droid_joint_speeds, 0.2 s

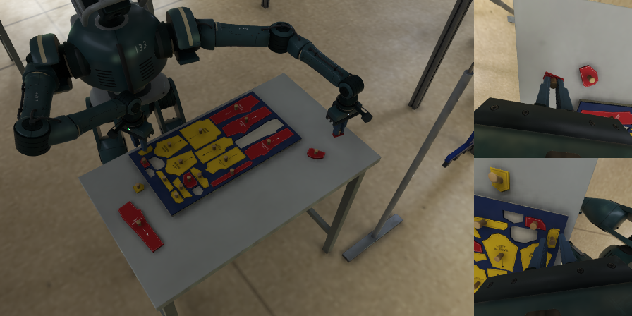R joints 96 12 -108 132 -97 74 -11, 229 -19 859, 0 0 -100, -75 -66 0, 24. L joints 69 77 -72 57 87 -85 -10, 406 654 871, 0 1 -100, 18 -98 -1, 13. Torso joints 354. Base. Camera 1199 -18 1998, -57 21 -80, 34 94 0

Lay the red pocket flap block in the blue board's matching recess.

[0.06, 0.41, -0.08, 0.15, -0.02, -0.03, -0.26, 0.79, -0.20, 0.41, 0.03, 1.39, 0.07, 0.06, 0.49, 1.00, 0.000, 0.000, 0.000, 0.00]
